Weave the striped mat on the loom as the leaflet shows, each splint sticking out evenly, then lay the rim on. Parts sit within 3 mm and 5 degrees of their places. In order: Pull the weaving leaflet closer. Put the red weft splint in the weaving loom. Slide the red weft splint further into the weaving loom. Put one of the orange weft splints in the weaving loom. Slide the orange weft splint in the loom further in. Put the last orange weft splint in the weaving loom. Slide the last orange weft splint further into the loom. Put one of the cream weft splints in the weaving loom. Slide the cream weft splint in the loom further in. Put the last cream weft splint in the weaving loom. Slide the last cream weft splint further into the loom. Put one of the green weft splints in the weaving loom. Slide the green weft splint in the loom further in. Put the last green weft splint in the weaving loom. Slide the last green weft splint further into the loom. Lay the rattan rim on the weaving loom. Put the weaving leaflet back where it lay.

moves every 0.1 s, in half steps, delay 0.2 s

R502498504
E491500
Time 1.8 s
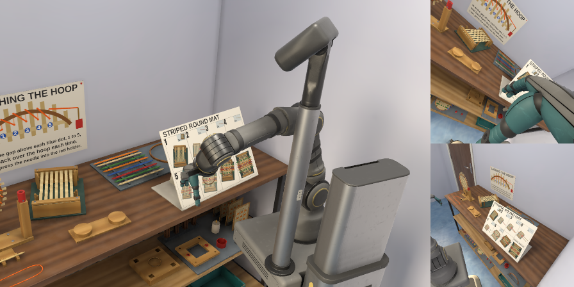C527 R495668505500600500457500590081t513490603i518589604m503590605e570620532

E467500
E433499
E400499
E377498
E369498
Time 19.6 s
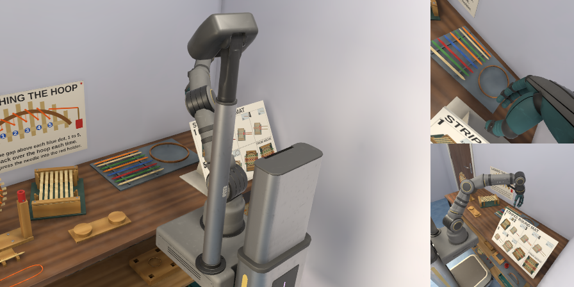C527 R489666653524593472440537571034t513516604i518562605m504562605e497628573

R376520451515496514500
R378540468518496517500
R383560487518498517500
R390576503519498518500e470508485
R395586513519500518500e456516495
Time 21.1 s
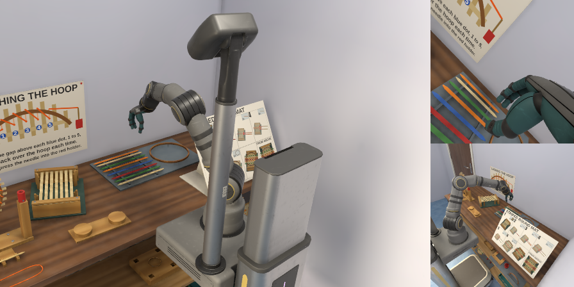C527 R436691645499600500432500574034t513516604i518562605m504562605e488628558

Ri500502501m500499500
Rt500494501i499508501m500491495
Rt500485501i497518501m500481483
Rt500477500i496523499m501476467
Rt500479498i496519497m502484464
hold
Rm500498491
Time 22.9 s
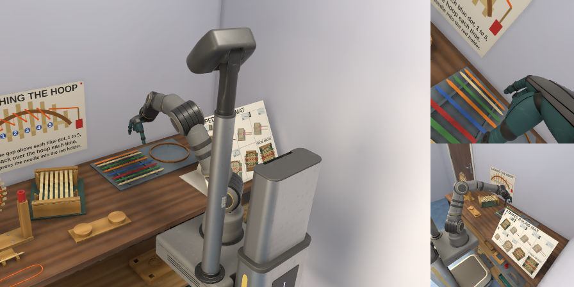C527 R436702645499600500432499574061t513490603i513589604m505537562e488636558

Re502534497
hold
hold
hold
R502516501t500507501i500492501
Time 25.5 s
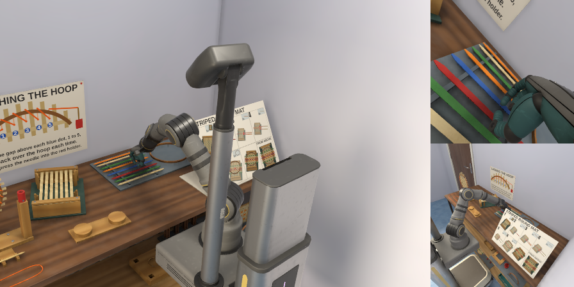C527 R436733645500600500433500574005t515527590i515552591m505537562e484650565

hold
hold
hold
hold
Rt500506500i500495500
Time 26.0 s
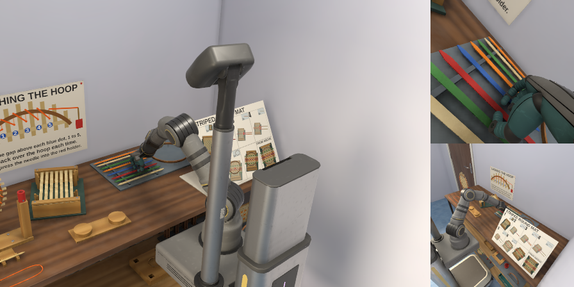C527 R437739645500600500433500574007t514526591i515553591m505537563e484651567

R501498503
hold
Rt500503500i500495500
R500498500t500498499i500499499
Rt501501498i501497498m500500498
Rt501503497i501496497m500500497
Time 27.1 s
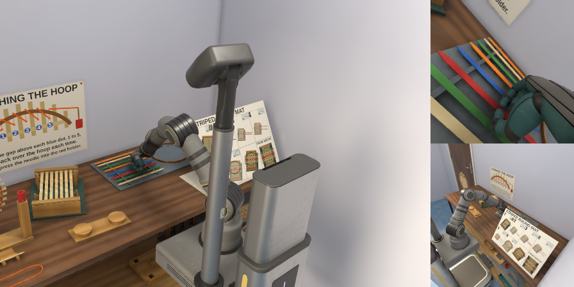C527 R436738645500600500433500574000t515530590i516548591m505537559e484651567

R502460501
R500458500
R500466500m500500498
R502480501
hold
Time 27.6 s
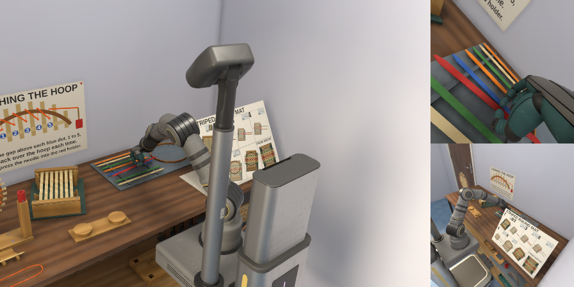C527 R437732645500600500433500574000t514530590i516548591m505537555e485649564

Rm500501499
hold
hold
Rm499498499
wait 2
Rm500499500
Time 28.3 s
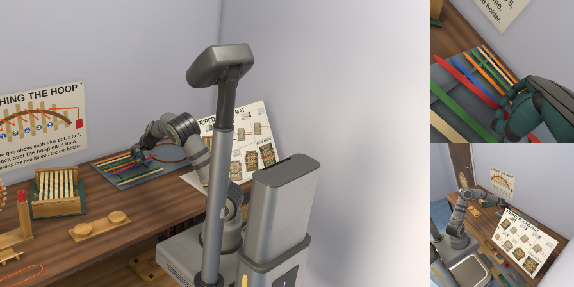C527 R437730645500600500433500574000t514530590i516548591m505536553e485648564

Rm500499501
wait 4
R497494485499506502500e495498481
R494488466497512501500
R488480437496524502500
R486474413495534501500
R483470395495542501500
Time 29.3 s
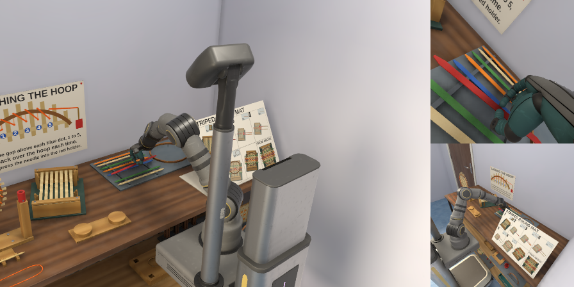C527 R436729642500600499436501577000t514530590i516548591m505535553e485648561

R482466388495546501500
R480466384494548503500e485522359
R476466386494546503500e484538361
R462478399495538501500e478548383
R446492418497528501500
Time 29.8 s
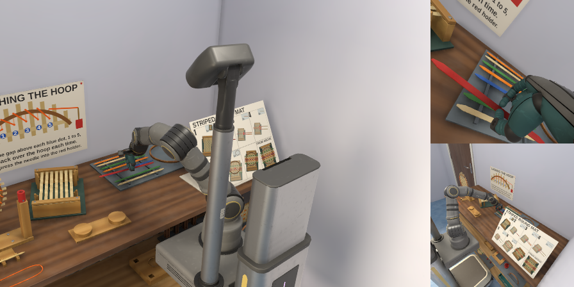C527 R433724620497600495461503592000t514530590i516548591m505535553e483647539

R440508444
R444516465498508499500
R463514483
R481508493
hold
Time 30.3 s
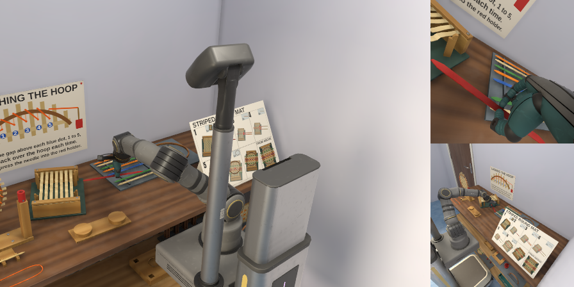C527 R422723606496600494476505597000t514530590i516548591m505535553e478656523

hold
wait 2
R493506500497502505500
R487512499494506510500
R482514499
R483512497
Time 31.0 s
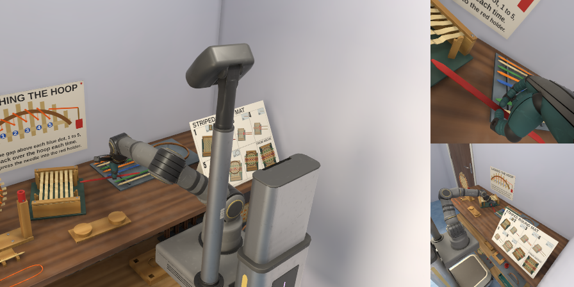C527 R421724606495600493476505597000t514530590i516548591m505535553e477658523

R483508497
R486504496
R483502497
R481500496
R480502495
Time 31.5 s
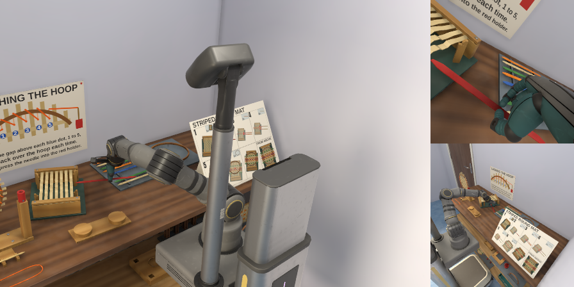C527 R417727605491599491478507597000t514530590i516548591m505535553e475659523

R481504496
R481504496
R481504496
R480502495
R480502495
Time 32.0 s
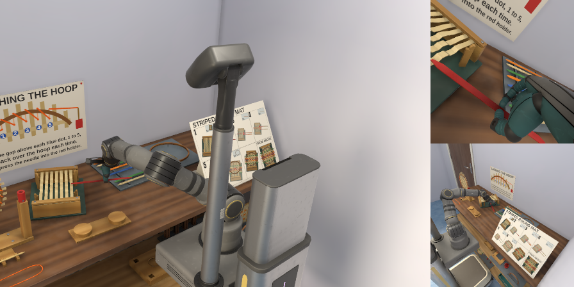C527 R413727603491599491478507597000t514530590i516548591m505535553e474661523

R478500494
R476498493
R482498494
hold
hold
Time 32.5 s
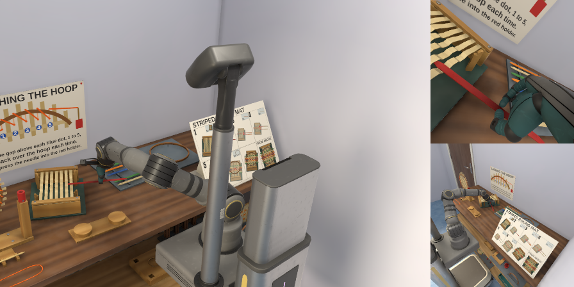C527 R409728602492599491478507597000t514530590i516548591m505535553e472663524

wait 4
R502498504
hold
hold
R488500497
R474500494
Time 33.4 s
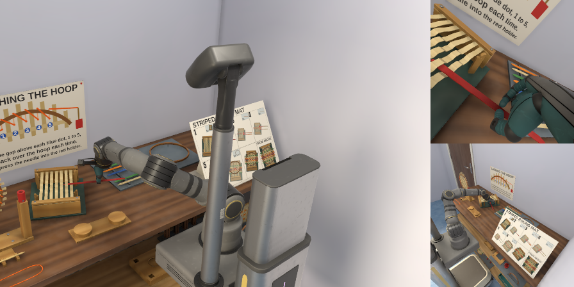C527 R407727602491599491478507597000t514530590i516548591m505535553e471664524

R462500489
R456500488
R454498487
R452498488
R454500487
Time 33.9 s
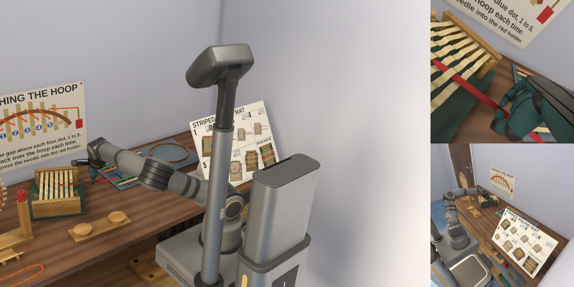C527 R401727600492599491478507597000t514530590i516548591m505535553e469666525

R458500489
R470500492
hold
hold
hold
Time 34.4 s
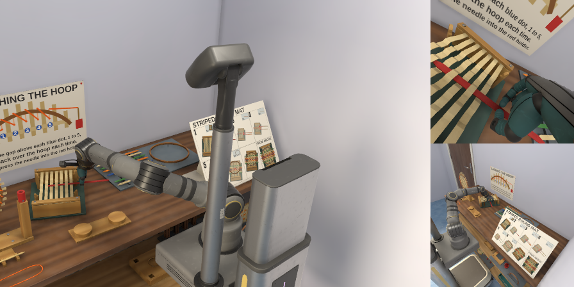C527 R393727597492599491478507597000t514530590i516548591m505535553e466671527

hold
R502498501t500502499i500498499
R502496501t501500500i500499500
R502494501t500499500i500501500
R502494501t500498500i500502500
Rt500497500i500503500
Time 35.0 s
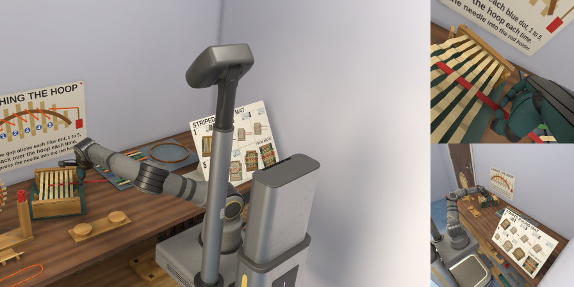C527 R392727597491599491478507597000t514530591i515548591m505535553e466671527

R502494501t500495500i499505500m500501504
R510486503500498500500i499505500m501501506e503498495
R521476508501498498500m501501506
R548480517506494494500m500501505
R575490523511490490500
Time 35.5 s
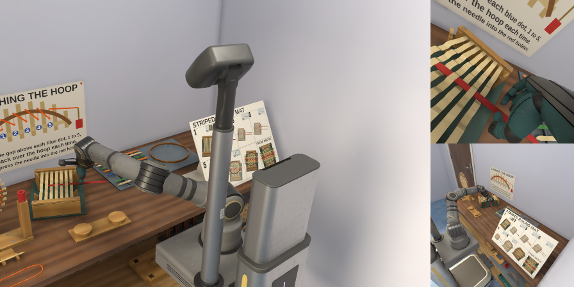C527 R393726597491599491478507597007t514525590i515554591m505535558e466671527

R593504527513488489500m500501502
R594512525513488489500
R571522521510492492500
R541528513
R518524506
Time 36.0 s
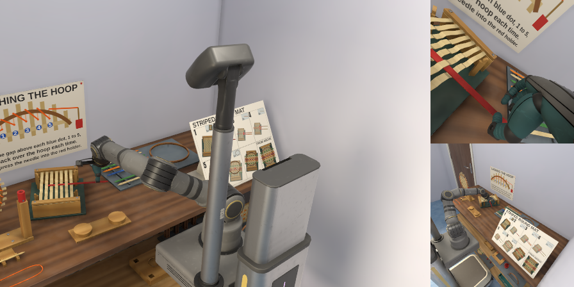C527 R408725602497600498471501596009t514524591i514555591m505536562e471665522

hold
R503506502
hold
hold
hold
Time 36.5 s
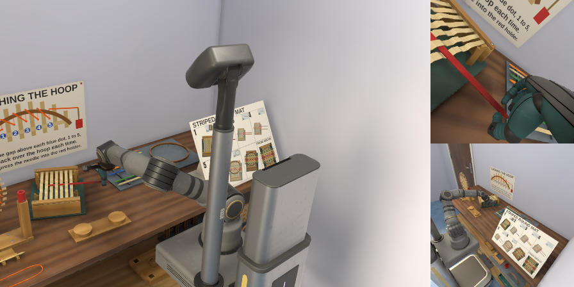C527 R411729603499600500470500595010t514524591i514555591m505536562e473664521

Rt500505500i500495500
hold
hold
Ri500495500
Ri500495500
Rt500501500
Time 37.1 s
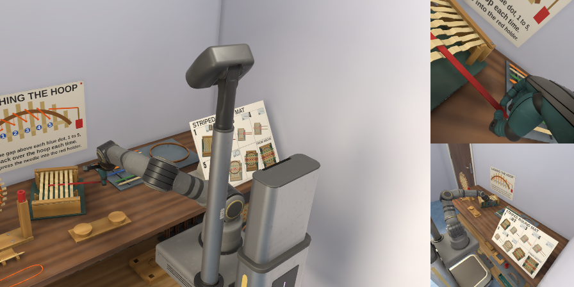C527 R412729603499600500470500596003t514528591i515551591m505536562e473664521

Rt500498500i500499500
Rt501501499i501498499
Rt501503498i501497498m500500498
Rm500500497
R497496501t500504499i500496499
R490492501501500498500i500496499m500500497
R478492499
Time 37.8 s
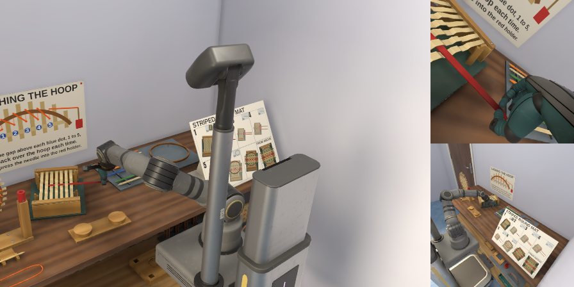C527 R412729603499600500470500596000t515529590i516547591m505537560e473664521

R465494493i501496498m500500497
R453496489
R447498488
R445498487
R446500485
